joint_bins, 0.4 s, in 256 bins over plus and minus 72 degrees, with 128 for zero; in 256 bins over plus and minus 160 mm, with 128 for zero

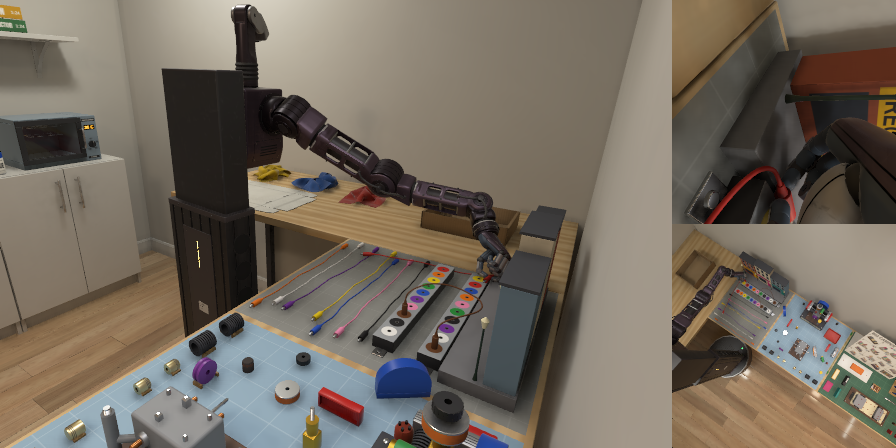R joints 35 46 76 34 -75 -64 21, 140 -738 27, -63 8 -77, -14 -99 0, 2, tips 14 28 89, 15 49 90, 6 37 61, -8 34 54, -18 33 49. Torso joints 663. Base. Camera -793 -968 490, 75 56 -35, 61 -79 3

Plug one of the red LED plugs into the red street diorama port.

128 127 128 132 129 127 125 0 128 130 127 128 126 128 128 128 126 128 128 127 128 128 127 128 128 128 128
